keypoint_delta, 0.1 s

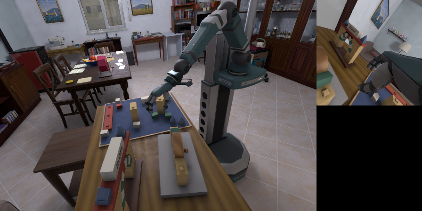R -40 405 607, -21 94 -26, -85 -30 -43, 57, tips 15 11 125, 21 82 126, 4 83 126. Base. Camera 589, -5 53 85, 100 9 0

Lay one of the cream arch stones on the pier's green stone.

R492498508475501527491501517t500500500i500500500m500500500 B500500500
